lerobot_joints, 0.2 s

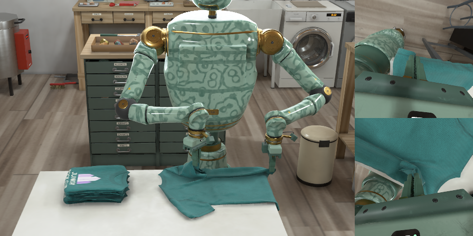R joints 43 25 -75 110 85 -119 69, 323 -70 862, -1 0 -100, 74 -67 -1, 4. L joints 15 49 -51 119 69 -103 -4, 281 243 813, 0 1 -100, 100 -2 0, 3. Torso joints 405. Base. Camera 2121 -178 1803, -92 2 -38, 2 100 1
{"right_j1.pos": 43.2, "right_j2.pos": 24.7, "right_j3.pos": -74.7, "right_j4.pos": 110.4, "right_j5.pos": 84.9, "right_j6.pos": -118.6, "right_j7.pos": 69.2, "right_grip.pos": 3, "left_j1.pos": 14.7, "left_j2.pos": 49.3, "left_j3.pos": -51.4, "left_j4.pos": 119.4, "left_j5.pos": 69.5, "left_j6.pos": -102.9, "left_j7.pos": -4.1, "left_grip.pos": 2, "t1.pos": 404.7, "forward.pos": 0.0, "left.pos": 0.0, "turn_left.pos": 0.0}

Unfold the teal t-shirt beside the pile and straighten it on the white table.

{"right_j1.pos": 42.4, "right_j2.pos": 24.1, "right_j3.pos": -73.9, "right_j4.pos": 107.2, "right_j5.pos": 82.4, "right_j6.pos": -116.1, "right_j7.pos": 68.2, "right_grip.pos": 1, "left_j1.pos": 14.7, "left_j2.pos": 49.3, "left_j3.pos": -51.4, "left_j4.pos": 119.4, "left_j5.pos": 69.5, "left_j6.pos": -102.9, "left_j7.pos": -4.1, "left_grip.pos": 0, "t1.pos": 404.7, "forward.pos": 0.0, "left.pos": 0.0, "turn_left.pos": 0.0}
